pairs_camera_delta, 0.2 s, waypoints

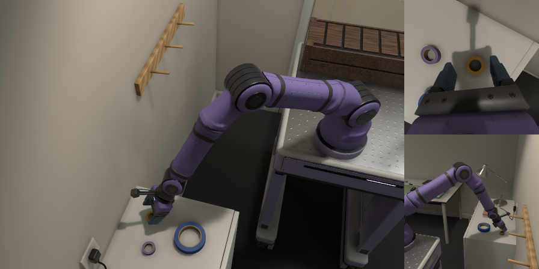R -183 280 1319, -48 67 57, -34 -74 58, 69. Camera 2064, -1 -62 -78

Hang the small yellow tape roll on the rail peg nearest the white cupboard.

position x=+0 y=-1 z=+1 rotation rx=+0.1 ry=-0.3 rz=+0.2
